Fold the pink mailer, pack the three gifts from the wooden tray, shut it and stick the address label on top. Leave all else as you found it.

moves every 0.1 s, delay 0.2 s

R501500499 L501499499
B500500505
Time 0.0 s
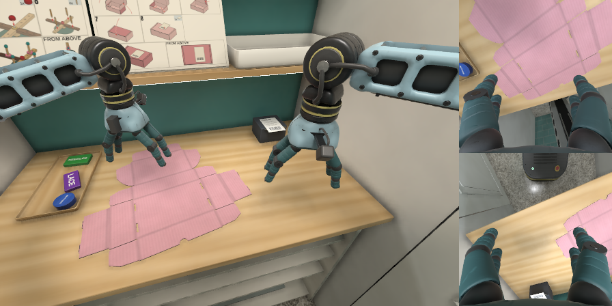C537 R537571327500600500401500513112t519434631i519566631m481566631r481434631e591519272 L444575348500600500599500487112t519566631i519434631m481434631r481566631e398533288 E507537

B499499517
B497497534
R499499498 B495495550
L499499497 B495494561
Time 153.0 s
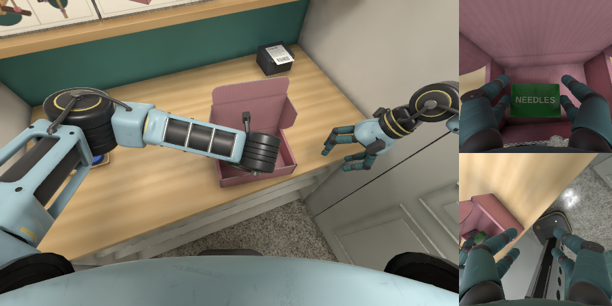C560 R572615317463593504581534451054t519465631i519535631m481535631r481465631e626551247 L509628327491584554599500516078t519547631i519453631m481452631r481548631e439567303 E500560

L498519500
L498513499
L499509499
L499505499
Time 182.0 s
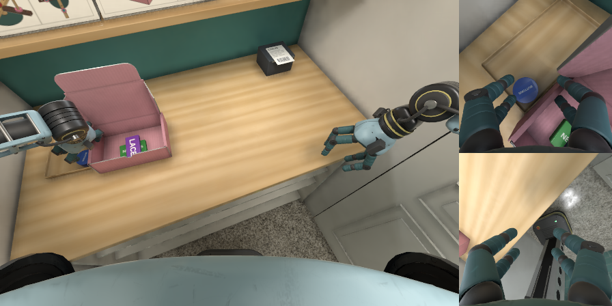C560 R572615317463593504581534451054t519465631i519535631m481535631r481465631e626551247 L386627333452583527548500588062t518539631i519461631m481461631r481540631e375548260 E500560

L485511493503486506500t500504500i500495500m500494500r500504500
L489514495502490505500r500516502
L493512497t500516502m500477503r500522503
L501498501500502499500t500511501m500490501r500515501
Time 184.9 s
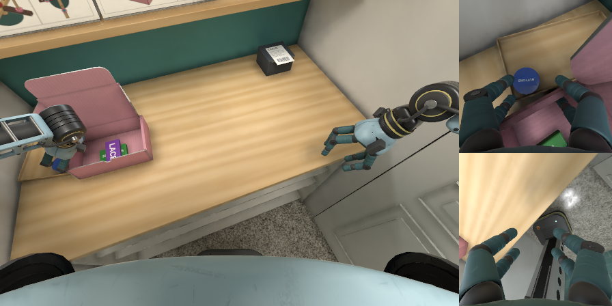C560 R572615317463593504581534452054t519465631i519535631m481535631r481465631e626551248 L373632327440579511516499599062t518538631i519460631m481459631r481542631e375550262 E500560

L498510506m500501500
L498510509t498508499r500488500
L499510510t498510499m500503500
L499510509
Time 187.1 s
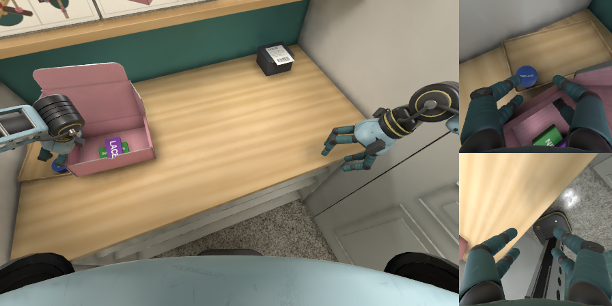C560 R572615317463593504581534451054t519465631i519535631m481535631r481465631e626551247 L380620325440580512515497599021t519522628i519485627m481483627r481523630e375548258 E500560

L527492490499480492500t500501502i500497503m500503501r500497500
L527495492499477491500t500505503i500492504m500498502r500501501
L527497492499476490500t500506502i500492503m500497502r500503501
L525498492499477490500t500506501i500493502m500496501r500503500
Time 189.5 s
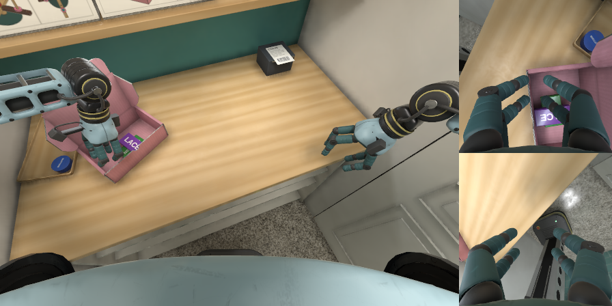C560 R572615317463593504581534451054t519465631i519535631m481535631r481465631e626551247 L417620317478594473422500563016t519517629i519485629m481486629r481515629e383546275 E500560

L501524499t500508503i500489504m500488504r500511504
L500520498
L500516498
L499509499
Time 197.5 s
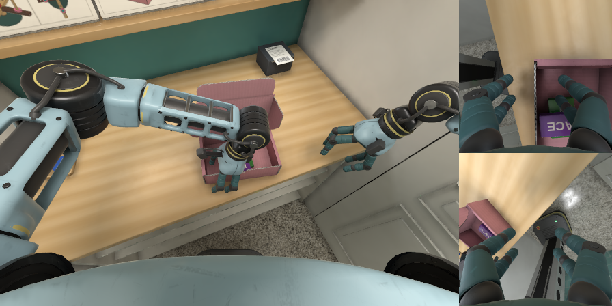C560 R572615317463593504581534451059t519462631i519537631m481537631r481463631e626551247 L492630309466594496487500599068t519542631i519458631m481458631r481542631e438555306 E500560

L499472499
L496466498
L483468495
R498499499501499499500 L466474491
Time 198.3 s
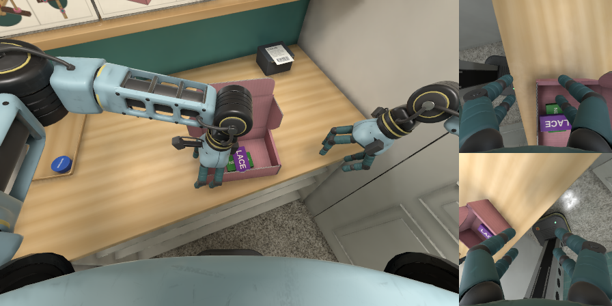C560 R569615318467594507585533458059t519462631i519537631m481537631r481463631e626552248 L474615305467594496488499599068t519542631i519458631m481458631r481542631e421546304 E500560

R471499507516484487500 L432504508499500504500
R470500507517483487500 L432507517499500505500
R470500507517483487500 L431510523499499506500e461497472
R470500508517484487500 L431510525499499506500
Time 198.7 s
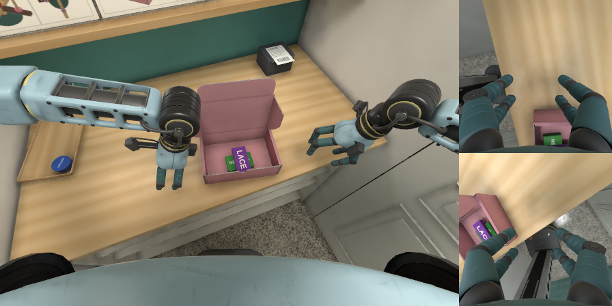C560 R561615321478596518594525478059t519462631i519537631m481537631r481463631e624558254 L454616307464593496488500599068t519542631i519458631m481458631r481542631e401545294 E500560

R470500507517484486500 L432510526499500506500
R468500507517484487500 L432511526500500507500
R462501506515485488500 L432511526500500507500
R456501506513487490500 L432511526500500507500
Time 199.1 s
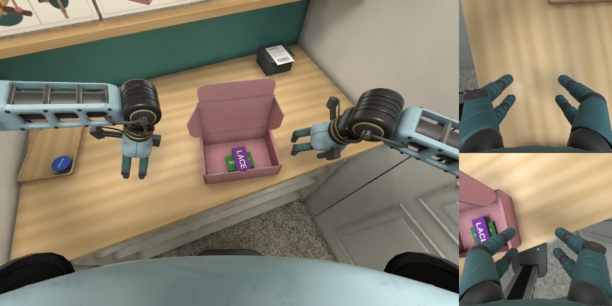C560 R550616324489593535599511502059t519462631i519538631m481537631r481462631e620565262 L430620317458591494487501599068t519542631i519458631m481458631r481542631e390545284 E500560

R451501503509492493500 L432510526500500506500
R448501501505496496500 L432511526500500506500e492501489
R448502499 L434510526500500506500
R449502499 L436510526500500505500
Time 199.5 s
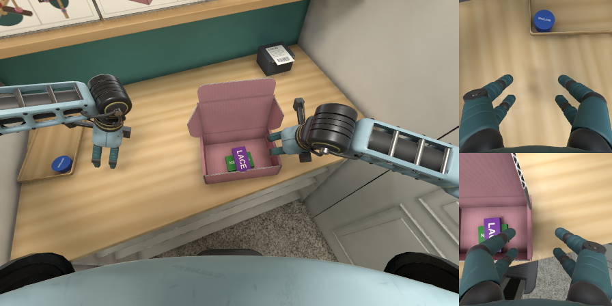C560 R534616326494589545599500514059t519462631i519538631m481537631r481462631e609576275 L406624326452588493486501599068t519542631i519458631m481458631r481542631e385546278 E500560

R452504501 L442510525500501504500
R456508503 L446510524
R464513505 L451509523
R473517506 L453509523
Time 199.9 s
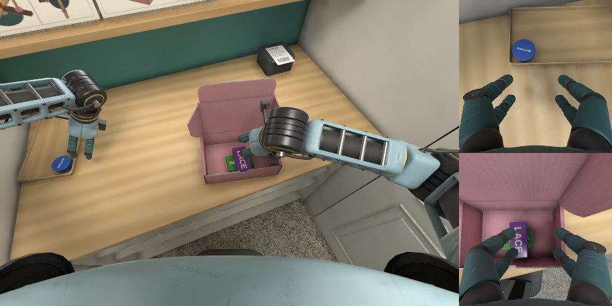C560 R516618327494589545599499515059t519462631i519538631m481537631r481462631e593583286 L385627336449586492486501599068t519542631i519458631m481458631r481542631e384547277 E500560

R485521504 L455509524
R494523501 L457509523
R500521499 L464507519
R501516499 L472505514
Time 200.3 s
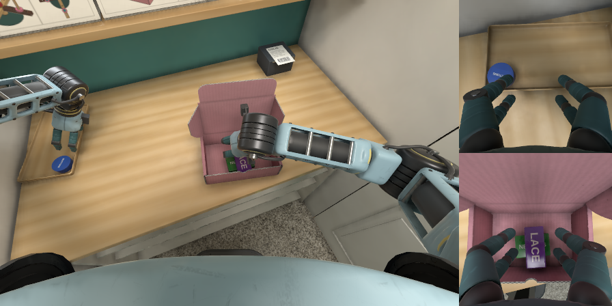C560 R509625328494589545599499515059t519462631i519538631m481537631r481462631e586586287 L369631344449585492486501599068t519542631i519458631m481458631r481542631e387550280 E500560

R501509498 L483502508
L492501503501500501500
hold
hold
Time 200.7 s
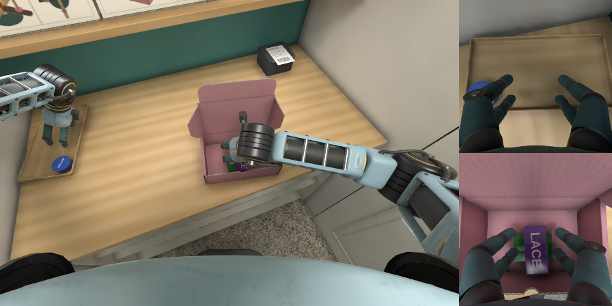C560 R509630328494589545599499515059t519462631i519538631m481537631r481462631e587587286 L361633348448585492486501599068t519542631i519458631m481458631r481542631e390552283 E500560

hold
hold
L501498499
R502499500 L502498499
L503498499
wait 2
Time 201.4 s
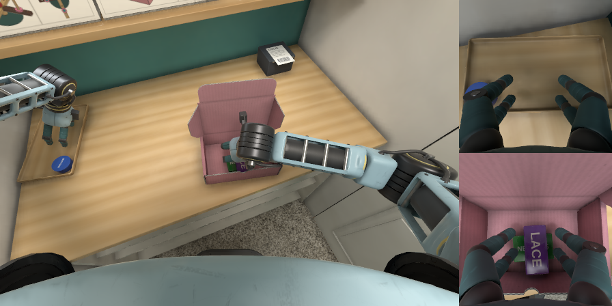C560 R509630328494589545599500515059t519462631i519538631m481537631r481462631e587587286 L361633348448585493486500599068t519542631i519458631m481458631r481542631e390552283 E500560

hold
R501502499500499500500 L501503501500499500500
R501505498500498501500 L502507502500498500500
R502508498500497501500 L504511503
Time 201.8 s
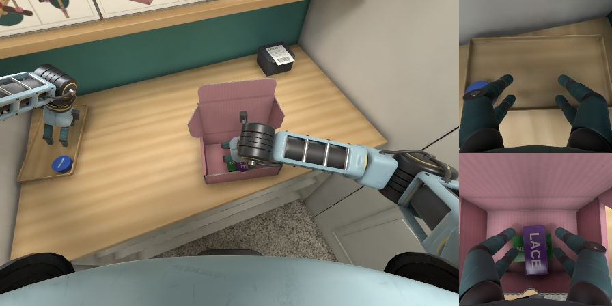C560 R509630329493589545599500515059t519462631i519538631m481537631r481462631e587587286 L361633349448585492486500599068t519542631i519458631m481458631r481542631e390553283 E500560

R501510498500497500500 L506512503500498501500
R501509499500497500500 L509509503500498501500
R500508499500497500500 L514505503500498500500
L519501504501496500500
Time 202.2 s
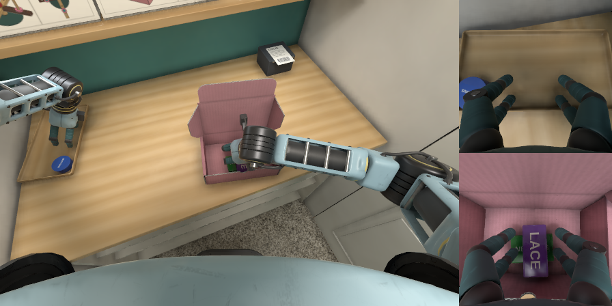C560 R509633328492589544598500518059t519462631i519538631m481537631r481462631e588587285 L363637350448585491483501599068t519542631i519458631m481458631r481542631e393556286 E500560

R501502498 L523500505500495500500
L524500506500494500500
L525500507500494500500
L526500507500494500500r500501500
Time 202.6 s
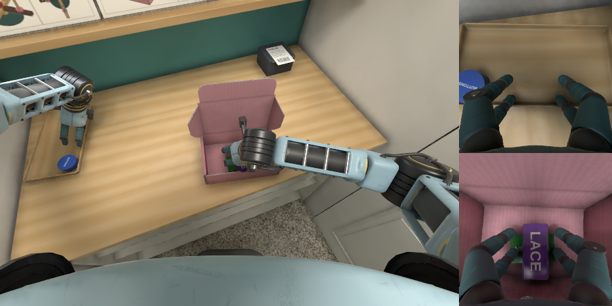C560 R509634328491589544598500520059t519462631i519538631m481537631r481462631e588588285 L369638352448585488478500598068t519542631i519458631m481458631r481542631e397557290 E500560

L526500507500494500500
L525500507500494500500m500499500
L525500507500494500500
L521500505500495500500
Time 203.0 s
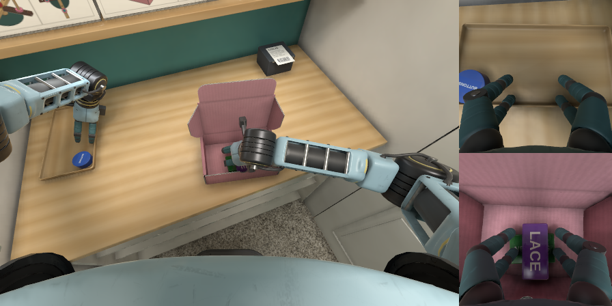C560 R509634328491589544598500520059t519462631i519538631m481537631r481462631e588588285 L379638355450585484470500595068t519542631i519458631m481458631r481542631e403558294 E500560

L516500503500496500500
L510500501
hold
hold
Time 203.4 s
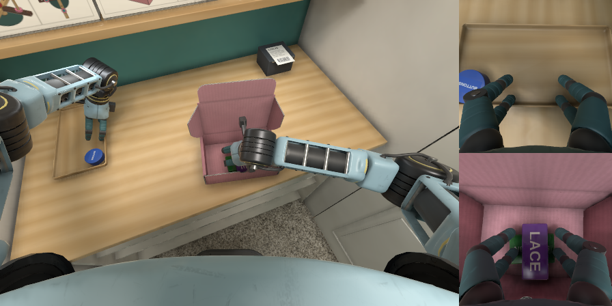C560 R509634328491589544598500520059t519462631i519538631m481537631r481462631e588588285 L384638357450585482466500594068t519542631i519458631m481458631r481542631e408560297 E500560

hold
Rt500505500i500495500m500495500r500505500 L500494498
L499487497r500501500
Rt500505500i500495500m500495500r500505500 L499481492
Rt500505500i500495500m500495500r500505500 L500479484500499499500e479480489
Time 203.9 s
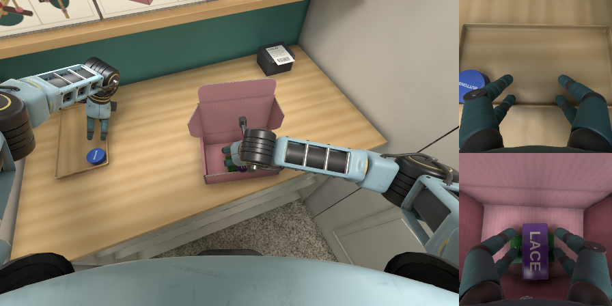C560 R509634328491589544598500520053t519466631i519535631m481535631r481465631e588587285 L384636357450585482466500594068t519542631i519458631m481458631r481542631e407558296 E500560

Rt500505500i500495500m500495500r500505500 L502485472501499498500r500499500
Rt500505500i500495500m500495500r500505500 L504491463501499497500
Rt500505500i500495500m500495500r500505500 L505497457501499496500
Rt500505500i500495500m500500501r500500501 L506499456501499496500
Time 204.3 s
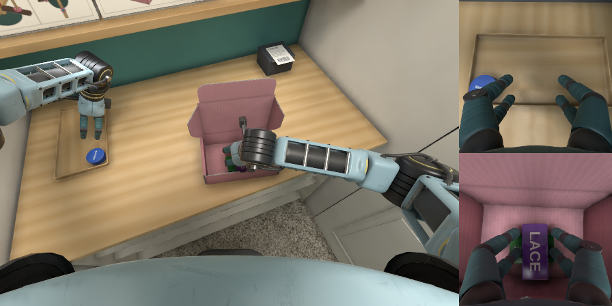C560 R509634328491589544598500520043t519471631i519530631m481530631r481470631e588587285 L384630351451586483465499594068t519542631i519458631m481457631r481542631e396551290 E500560

Rt500505500i500495500m500501500r500499500 L507500457
Rt500505500i500495500 L507501461500499497500
R501499501t500504500i500496500 L506504470
R500499502500501500500t500504500i500496500 L505506480
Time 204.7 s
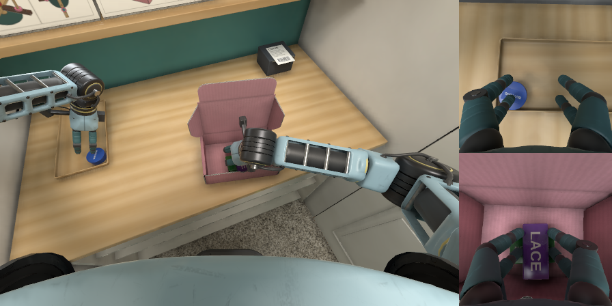C560 R509634328491589544598500520030t519478631i519524631m481530631r481470631e588587285 L386630334455588484465499594068t519542631i519458631m481457631r481542631e386549279 E500560

R500500504500502500500t500504500i500496500 L504509489
R499500504500503500500t500504500i500496500 L503511494
R499500505501503500500t500504500i500496500 L502509497
R499499505501503500500t500504500i500496500 L500505500
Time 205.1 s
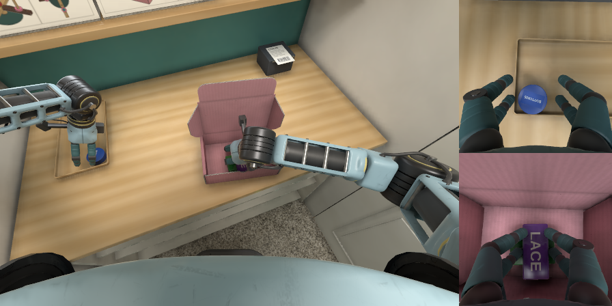C560 R509634330492589544598500518020t519483631i519519631m481530631r481470631e587587286 L388634329456588483464500593068t519542631i519458631m481457631r481542631e384549276 E500560

R500499504t500504500i500496500 L498501504
R500499503500502500500t500504500i500496500 L497499507
Rt500504500i500496500 L497499510
Rt500504500i500496500 L497499511m500501500
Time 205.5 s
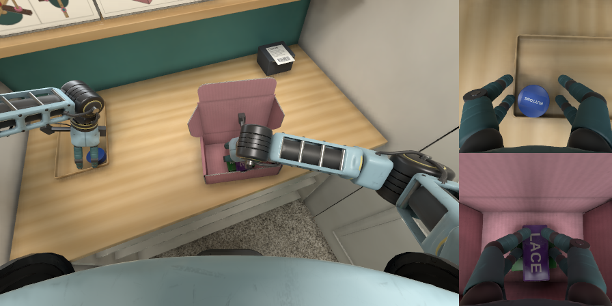C560 R508634332493589545599500515011t519488631i519515631m481530631r481470631e586588286 L387635330456588483464500593068t519542631i519458631m481457631r481542631e385550277 E500560

Rt500504500i500496500 L498500510
R501500499t500505500i500496500 L498500507
Rt500505500i500496500 L500502503m500502500
Rt500503500i500496500 L501504499
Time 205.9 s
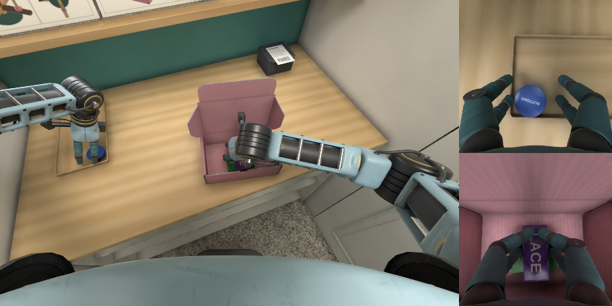C560 R508634332494589545599500515001t519493631i519510631m481530631r481470631e585588286 L386635334456588483464501593068t519542631i519458631m481456631r481542631e387551280 E500560

Ri500496500 L501504496m500503500
Rt500502499i500498499m500497500r500503500 L501504496
Rt500504498i500495497m500494499r500506499
Rt500501500i500496500m500495500r500505500
